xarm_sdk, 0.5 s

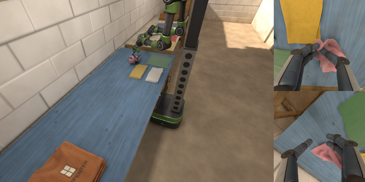R 456 -302 953, 14 0 -99, -86 50 -12, 36, tips 0 -27 145, 12 26 147, -12 26 146. L 461 17 911, 0 0 -100, 100 0 0, 0, tips 0 9 145, 12 -8 147, -12 -7 147. Base. Camera -128 1414 1725, 29 -69 -67, -93 -37 -2
right.set_servo_cartesian([455.7, -301.7, 952.9, -173.2, 4.0, -119.7])
right.set_gripper_position(243)
right.move_thumb(0.0, -27.2, 145.5)
right.move_index(11.5, 26.0, 146.6)
right.move_middle(-11.5, 25.9, 146.5)
left.set_servo_cartesian([461.3, 17.2, 911.1, -180.0, 0.0, 89.8])
left.set_gripper_position(0)
left.move_thumb(0.0, 8.9, 144.8)
left.move_index(11.5, -7.7, 146.7)
left.move_middle(-11.5, -6.8, 146.9)
base.move(0.0, 0.0, 0.0)

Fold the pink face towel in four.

right.set_servo_cartesian([459.7, -282.6, 942.2, -176.2, 2.1, -116.7])
right.move_thumb(0.0, -27.0, 145.5)
right.move_index(11.5, 25.8, 146.9)
right.move_middle(-11.5, 26.1, 146.5)
left.set_servo_cartesian([481.0, 24.0, 932.9, -180.0, 0.0, 89.8])
left.move_thumb(0.0, -0.1, 141.0)
left.move_index(11.5, 1.2, 143.3)
left.move_middle(-11.5, 1.5, 143.4)
base.move(0.0, 0.1, 0.0)
